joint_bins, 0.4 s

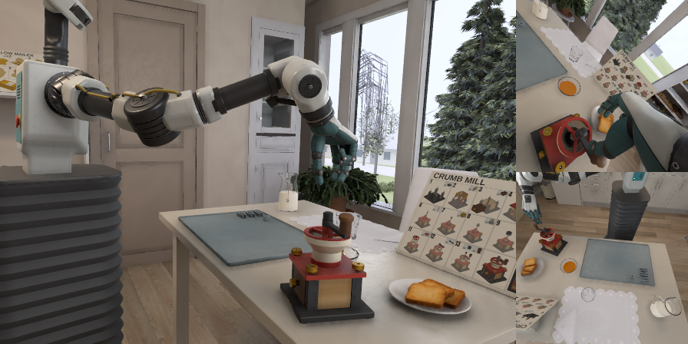R joints 39 74 57 79 -80 -38, 408 -721 1039, 3 -3 -100, 100 9 3, 53, tips 15 12 125, 24 80 125, 7 80 126, -10 40 66, -21 39 60. Torso joints 327. Base. Camera -200 -1233 1143, 62 78 -12, 78 -62 3

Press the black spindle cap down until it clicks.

165 105 86 98 114 90 105 128 132 128 128 125 128 128 125 127 128 128 127 128 128 127 128 128 128 128
